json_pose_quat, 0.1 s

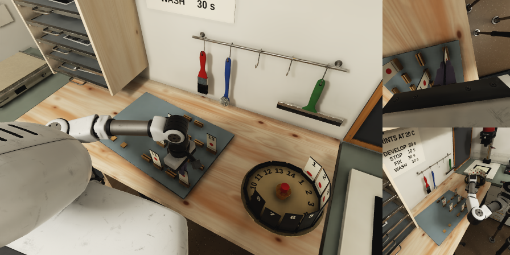R 536 -49 109, 0 0 -100, -95 32 0, 2. Base. Camera 119 -261 844, 63 25 -74, 31 -95 -5
{"arm": {"position": [0.536, -0.049, 0.109], "rotation": [0.000, 0.585, -0.811, 0.001], "gripper": 0.002}, "base": [0.000, 0.000, 0.000]}

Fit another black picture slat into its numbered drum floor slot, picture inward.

{"arm": {"position": [0.536, -0.049, 0.116], "gripper": 0.000}}
